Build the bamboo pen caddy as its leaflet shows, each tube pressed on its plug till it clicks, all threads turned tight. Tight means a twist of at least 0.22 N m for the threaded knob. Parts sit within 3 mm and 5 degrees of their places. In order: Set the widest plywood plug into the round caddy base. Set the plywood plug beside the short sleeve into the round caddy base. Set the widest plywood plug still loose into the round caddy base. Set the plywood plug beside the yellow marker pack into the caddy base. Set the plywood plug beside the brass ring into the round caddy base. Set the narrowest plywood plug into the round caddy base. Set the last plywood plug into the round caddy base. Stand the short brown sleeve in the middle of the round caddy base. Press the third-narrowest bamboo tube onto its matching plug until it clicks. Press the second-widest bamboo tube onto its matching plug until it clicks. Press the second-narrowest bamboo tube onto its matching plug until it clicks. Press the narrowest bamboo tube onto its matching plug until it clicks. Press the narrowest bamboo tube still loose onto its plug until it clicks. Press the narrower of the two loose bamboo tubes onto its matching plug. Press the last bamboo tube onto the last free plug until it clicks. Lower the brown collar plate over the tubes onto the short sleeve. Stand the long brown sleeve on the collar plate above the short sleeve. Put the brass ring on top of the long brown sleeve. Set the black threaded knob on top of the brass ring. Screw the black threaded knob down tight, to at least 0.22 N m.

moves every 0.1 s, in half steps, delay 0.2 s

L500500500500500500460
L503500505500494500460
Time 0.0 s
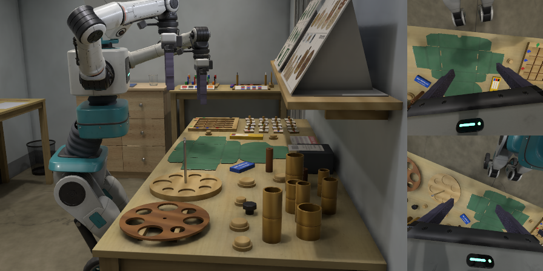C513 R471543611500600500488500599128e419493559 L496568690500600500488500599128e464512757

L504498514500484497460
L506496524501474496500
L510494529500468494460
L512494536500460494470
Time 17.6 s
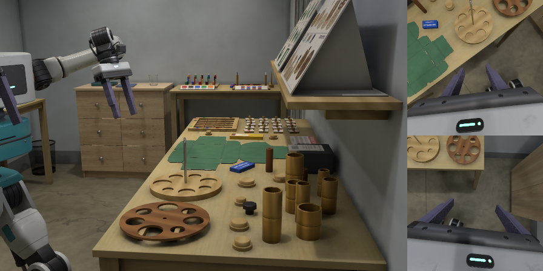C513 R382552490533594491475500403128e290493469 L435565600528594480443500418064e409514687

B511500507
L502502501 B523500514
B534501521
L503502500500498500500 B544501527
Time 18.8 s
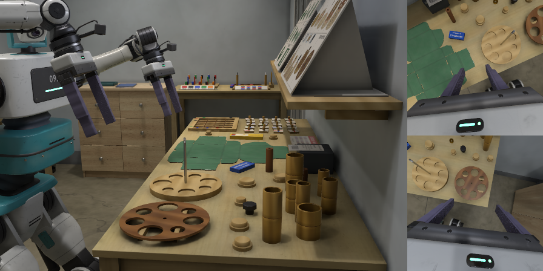C513 R447552491534594498494500400128e361492451 L477565609532594487461500408064e433514689

B545501528
B536501523
R497498500 B526501517
R497498497 L498498499 B515500510
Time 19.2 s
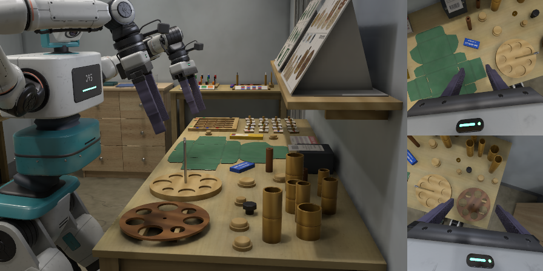C513 R479552497534594501505500400128e398492448 L497566617533594490471500404064e445514692

L498498499
L498498499
hold
hold
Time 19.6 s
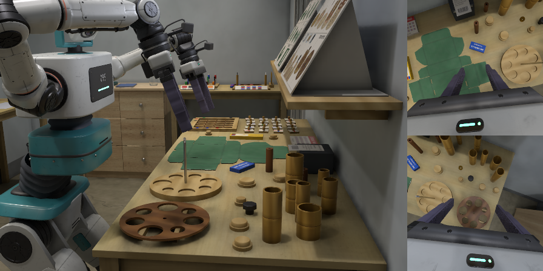C513 R490552499534594503508500400128e410493448 L503566620533594491474500403064e449514693

hold
hold
hold
R500506500 L500506500
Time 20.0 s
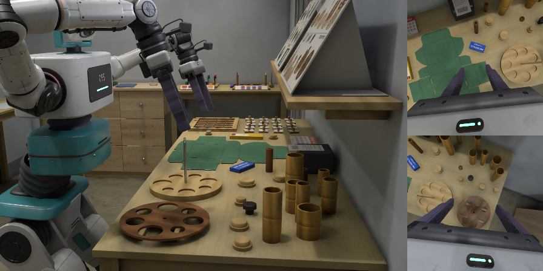C513 R489552499534594503508500400128e409493448 L502565620533594491474500403064e449514693

R500518500e500518500 L500518500e500518500
R500532500e500534500 L500532500e500534500
R500544500e500542500 L500544500e500542500
R500550500e501544498 L500550500e500544500
R500548500e501544498 L500548500e500544500
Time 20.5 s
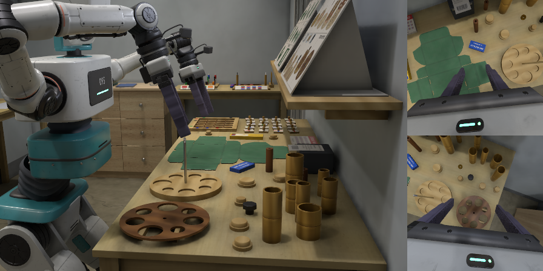C513 R489556499534594503508500400128e409497448 L502570620533594491474500403064e449518693

R500544500e500542500 L500542500e500542500
R500542500e500542500 L500540500e500542500
R500540500e500542500 L500540500e500542500
R500538500e500540500 L502540501e500540500
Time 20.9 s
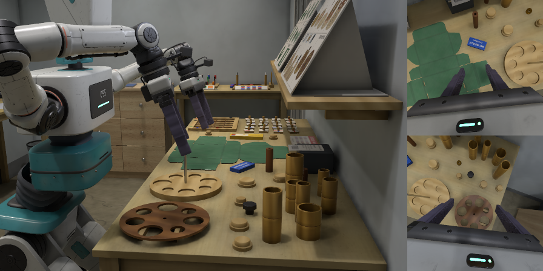C513 R489566499534594503508500400128e410506448 L502580620533594491474500403064e449528693

R500538500e500538500 L502538501e500538500
R500532500e499536502 L500532500e500536500
R500520500e497530503 L500520500e498530499
R500506500
